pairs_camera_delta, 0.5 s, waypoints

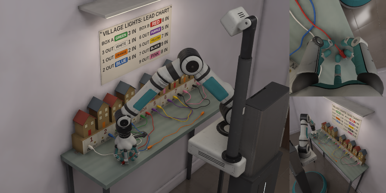R -87 303 2162, 6 81 59, -59 50 -63, 39, tips 0 -27 146, 26 -8 146, 16 22 146, -16 23 146, -27 -9 146. Base. Camera 2229, 1 -86 -50

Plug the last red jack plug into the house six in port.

position x=-2 y=+3 z=-1 grip=-17 thumb thumb_x=+0 thumb_y=+12 thumb_z=+0 index index_x=-12 index_y=+4 index_z=+1 middle middle_x=-4 middle_y=-4 middle_z=+1 ring ring_x=+3 ring_y=-5 ring_z=+1 little little_x=+12 little_y=+5 little_z=+0 | base forward=+0 left=+0 turn_left=+0.0
